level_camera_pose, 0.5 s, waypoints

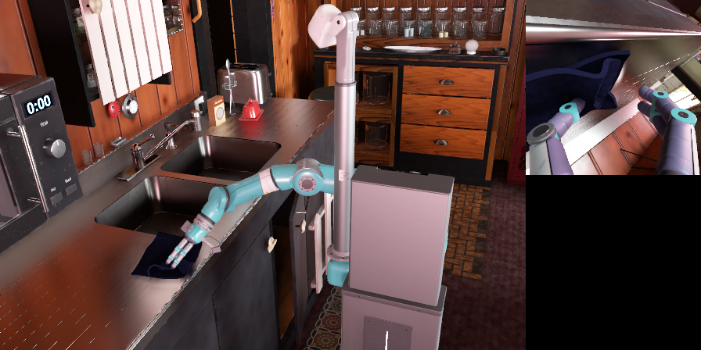R -321 891 1251, -66 60 -47, 10 -54 -84, 59, tips 0 -39 122, 10 34 123, -10 34 123. Camera 1839, -3 45 89, 100 7 0
R420723563434560453510446416059t500500500i500500500m500500500

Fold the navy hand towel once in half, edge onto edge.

R420718563434559453510446417080t500487499i500508500m500507500
